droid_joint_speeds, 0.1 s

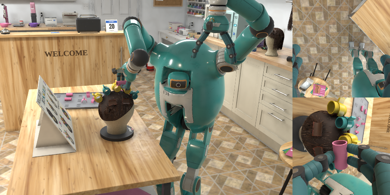R joints 137 20 -128 64 -44 115 -14, 437 -125 312, -37 -67 -64, -36 -54 76, 16, tips 0 -18 144, 12 15 146, -12 15 146. L joints 141 70 -98 66 -59 115 -63, 468 315 495, 0 0 -100, 0 -100 0, 126, tips 0 75 145, 12 -74 147, -12 -74 147. Torso joints 468. Base. Camera 1510 698 722, -79 -51 -34, -55 84 2

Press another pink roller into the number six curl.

[-0.19, -0.68, -0.10, -0.12, -0.06, -0.04, 0.31, 0.99, 0.000, 0.000, 0.000, 0.000, 0.000, 0.000, 0.000, 0.000, 0.000, 0.00, 0.00, 0.00, 0.00, 0.00, 0.00, 0.00, 0.00, 0.000, 0.000, 0.000, 0.000, 0.000, 0.000, 0.000, 0.000, 0.000, 0.001, 0.000, 0.000, 0.00]
